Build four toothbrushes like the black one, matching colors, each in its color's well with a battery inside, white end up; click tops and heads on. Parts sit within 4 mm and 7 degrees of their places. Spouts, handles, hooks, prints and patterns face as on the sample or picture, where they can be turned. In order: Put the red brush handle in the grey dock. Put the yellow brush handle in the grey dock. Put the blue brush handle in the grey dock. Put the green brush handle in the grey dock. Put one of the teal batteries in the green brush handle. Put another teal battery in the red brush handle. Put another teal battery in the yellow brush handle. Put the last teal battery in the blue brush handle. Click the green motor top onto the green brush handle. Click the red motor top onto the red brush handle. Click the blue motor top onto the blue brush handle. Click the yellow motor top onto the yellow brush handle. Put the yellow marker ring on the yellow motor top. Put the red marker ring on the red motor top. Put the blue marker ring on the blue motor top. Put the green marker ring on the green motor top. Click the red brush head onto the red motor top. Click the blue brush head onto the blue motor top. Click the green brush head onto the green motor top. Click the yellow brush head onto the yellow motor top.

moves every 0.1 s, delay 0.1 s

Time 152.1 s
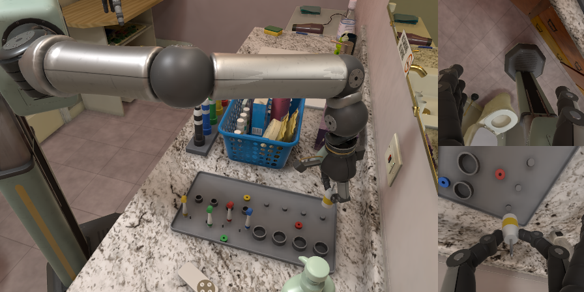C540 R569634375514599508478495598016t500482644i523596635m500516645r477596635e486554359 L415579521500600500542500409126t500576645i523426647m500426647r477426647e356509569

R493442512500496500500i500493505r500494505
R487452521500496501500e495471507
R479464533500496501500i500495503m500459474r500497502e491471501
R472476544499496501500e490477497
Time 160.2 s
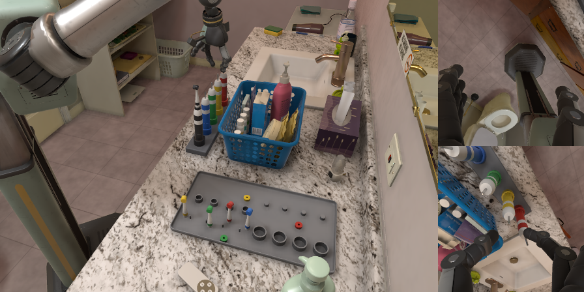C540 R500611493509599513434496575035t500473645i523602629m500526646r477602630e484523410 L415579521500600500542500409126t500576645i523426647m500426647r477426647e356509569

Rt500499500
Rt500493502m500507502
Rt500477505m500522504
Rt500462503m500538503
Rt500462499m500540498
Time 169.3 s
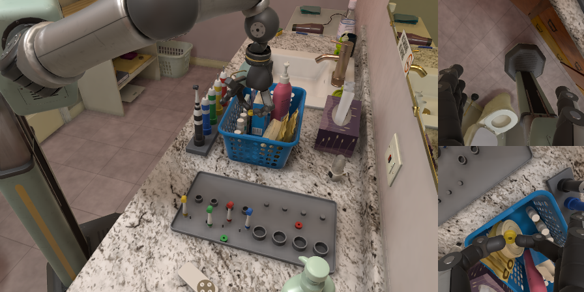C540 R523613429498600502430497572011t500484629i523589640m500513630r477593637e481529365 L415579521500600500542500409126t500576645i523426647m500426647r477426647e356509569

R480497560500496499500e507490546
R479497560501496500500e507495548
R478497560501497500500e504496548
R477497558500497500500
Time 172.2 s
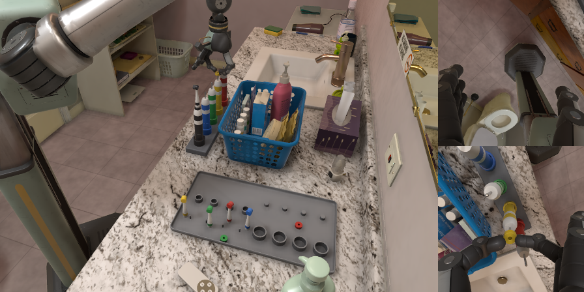C540 R500619493498600501422498563011t500484629i523589640m500513630r477593637e483527421 L415579521500600500542500409126t500576645i523426647m500426647r477426647e356509569

R499499498
hold
R499500498
R499505498
R499509499
R499511499
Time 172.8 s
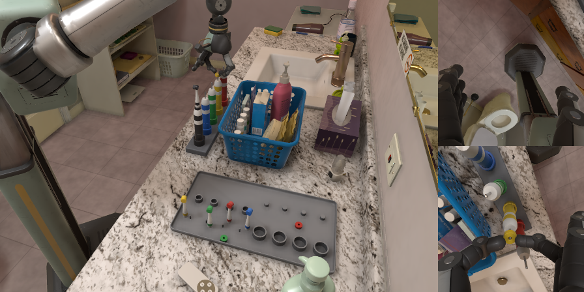C540 R500620493498600501422498563011t500484629i523589640m500513630r477593637e483528421 L415579521500600500542500409126t500576645i523426647m500426647r477426647e356509569

R500510499t500502499i500504497m500497499
R500506498t500501500i500501499m500499500
R499502498t500499500i500501500m500501500
hold
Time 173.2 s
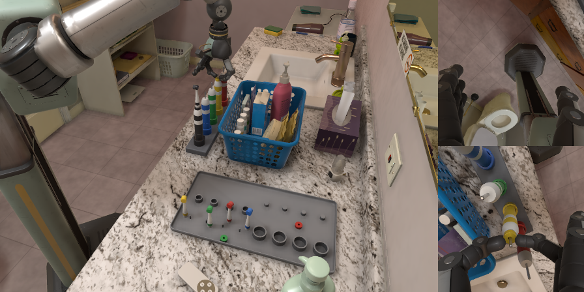C540 R500624493498600501422498563011t500484629i523587641m500513631r477593637e484530421 L415579521500600500542500409126t500576645i523426647m500426647r477426647e356509569

R499500499t500498500m500502500
Rt500496500i500507495m500505500r500504497
Rt500496500i500510493m500506500r500506495
Ri500509493
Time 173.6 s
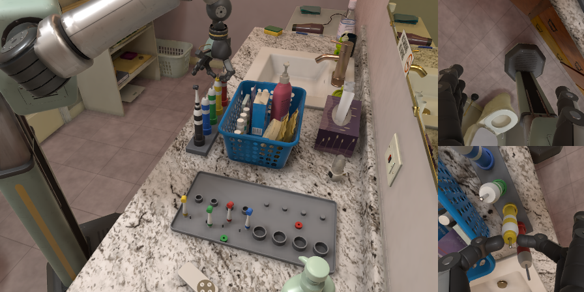C540 R500624493498600501422498563017t500481629i523592638m500516631r477595636e484530421 L415579521500600500542500409126t500576645i523426647m500426647r477426647e356509569

Ri500507494r500504496
R499498498r500506494
R499496499r500507494
R499490499i500506494r500506495
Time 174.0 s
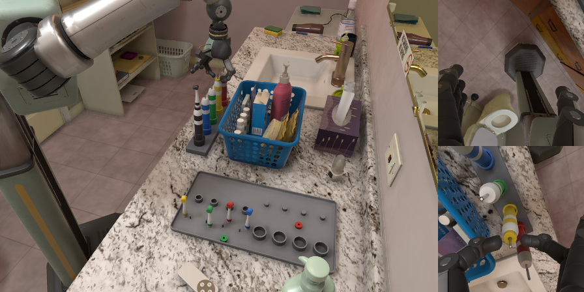C540 R500624493498600501422498563023t500479629i523597634m500519631r477597634e484530421 L415579521500600500542500409126t500576645i523426647m500426647r477426647e356509569

R500482498
R502470494i500505495
R504461488i500502498r500501499
R508464478e492477481
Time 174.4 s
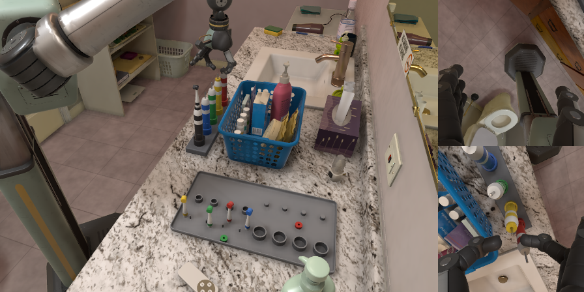C540 R500615492498600501422498563023t500479629i523598633m500519631r477602630e483526420 L415579522500600500542500409126t500576645i523426647m500426647r477426647e356509569

R512474467501501500500e492476474
R518489454i500506495e498485464
R522500445
R524507441i500506494
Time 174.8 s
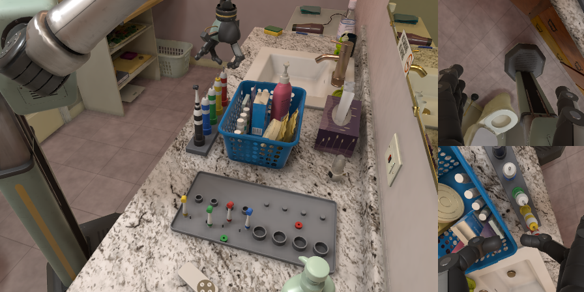C540 R507606476499600502423498564023t500479629i523599633m500519631r477601630e480517408 L415579521501600500542500409126t500576645i523426647m500426647r477426647e356509569

R524509440500501501500i500502498
R525509439i500502498
R524509440500501500500
R523509441
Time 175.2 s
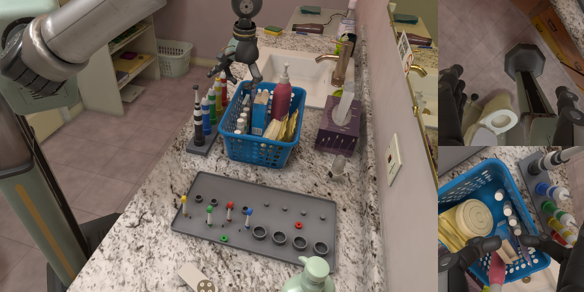C540 R518610450498600502423497564023t500479629i523600631m500519631r477601630e482520387 L415579521500600500542500409126t500576645i523426647m500426647r477426647e356509569

R524509440500501500500
R525508440500501500500
R525509440e495508473
R524509441500501500500e495507478
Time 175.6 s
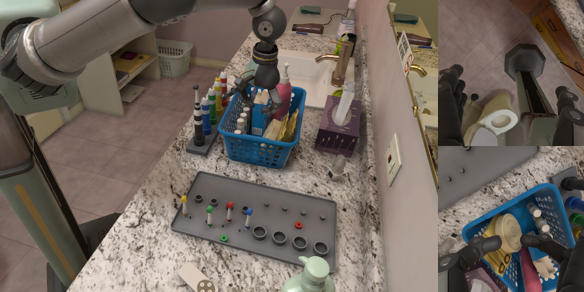C540 R529614424498600503424496565023t500479629i523601631m500519631r477601630e481525370 L415579521500600500542500409126t500576645i523426647m500426647r477426647e356509569

R524508441e496509481
R524508441500501500500e498512483
R524509441e501514487
R524510441499501499500e503517489
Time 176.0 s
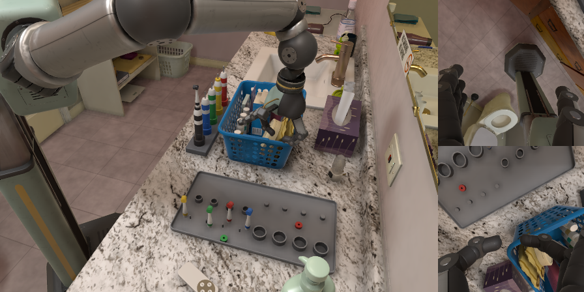C540 R541618398497600504425495566023t500479629i523601631m500519631r477601630e479529360 L415579521500600500542500409126t500576645i523426647m500426647r477426647e356509569

R523512442499501499500e506519494
R521519450e508522498
R517528459499501500500e510526501
R511540473e511531501
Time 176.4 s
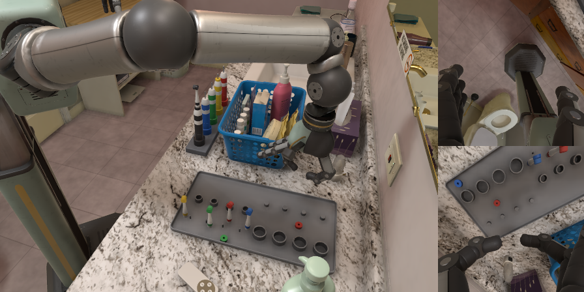C540 R551625375497600504426495567023t500479629i523601631m500519631r477601630e480537356 L415579521500600500542500409126t500576645i523426647m500426647r477426647e356509569

R506550484e509536498
R501553493500501499500e507536497
R499549498e505533498
R499536500
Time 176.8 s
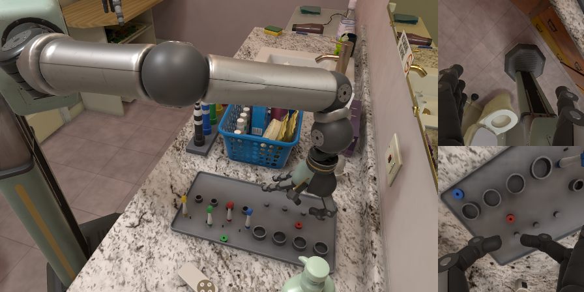C540 R553647368496600503427495568023t500479629i523601631m500519631r477601630e484552356 L415579521500600500542500409126t500576645i523426647m500426647r477426647e356509569

R498523501
R498510501
hold
hold
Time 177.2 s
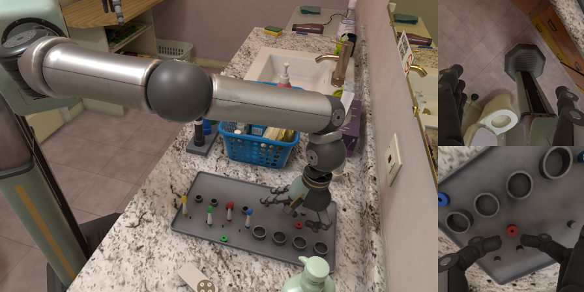C540 R553657368497600503427495568023t500479629i523601631m500519631r477601630e485559356 L415579521500600500542500409126t500576645i523426647m500426647r477426647e356509569

R499498501
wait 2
R498498501
R498498502
R498498502
hold
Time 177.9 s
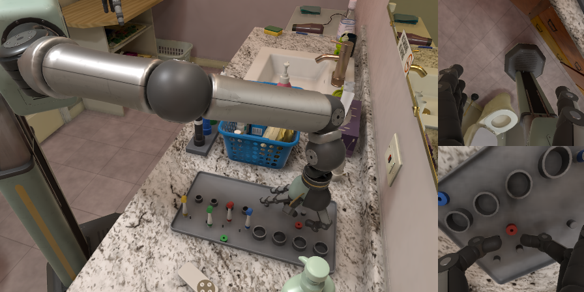C540 R553656369497600503427496568023t500479629i523601631m500519631r477601630e485559356 L415579521500600500542500409126t500576645i523426647m500426647r477426647e356509569

hold
R498505501
R499512501
R499514501
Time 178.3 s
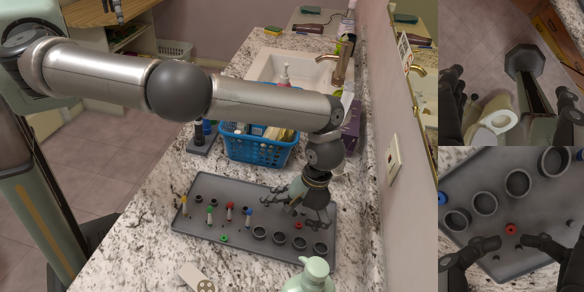C540 R553658369497600503427495568023t500479629i523601631m500519631r477601630e486560356 L415579521500600500542500409126t500576645i523426647m500426647r477426647e356509569

R499513500t500502500i500501499m500498500e502514505
R498508500t500505500m500495500
Rm500495500
R499499501500500500500t500504500i500502498m500495500
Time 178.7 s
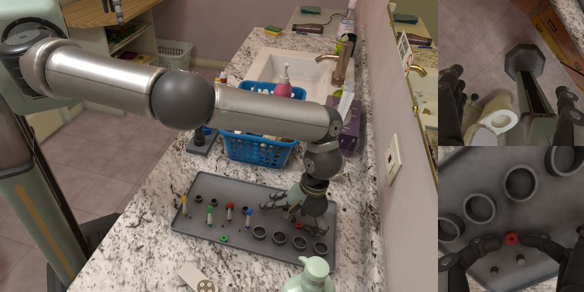C540 R553663369497600503427495568020t500480629i523601631m500518631r477601630e486563357 L415579521500600500542500409126t500576645i523426647m500426647r477426647e356509569

Rt500503500m500495500
Rt500499499m500499499
Rt500501498i500500499m500496497r500499501
Ri500498502r500497503
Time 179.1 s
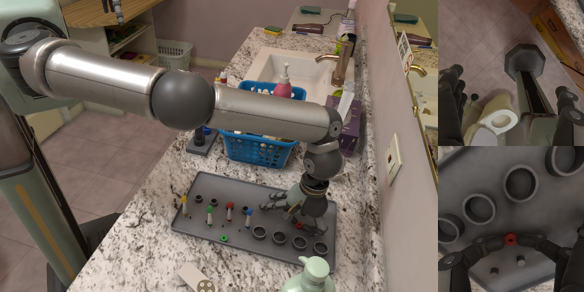C540 R553663369497600503427495568014t500483629i523600632m500514631r477601630e486564357 L415579521500600500542500409126t500576645i523426647m500426647r477426647e356509569

Rt500502499i500497503m500496498r500495504
Ri500497502r500495504
R498497500r500496503
R498489500i500499501m500497499r500495503
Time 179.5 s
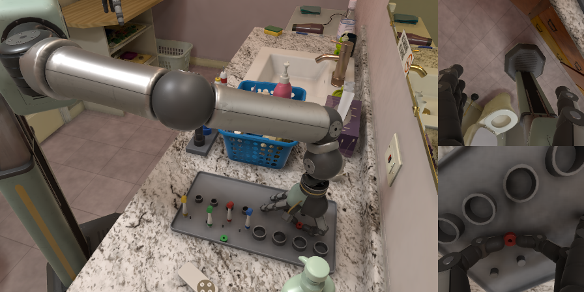C540 R553663369497600503427495568013t500483628i523595636m500513630r477597634e486564357 L415579521500600500542500409126t500576645i523426647m500426647r477426647e356509569

R498480500r500496503
R499463501500501500500t500503499r500495503
R499449501500502500500r500495503
R498438503500503500500
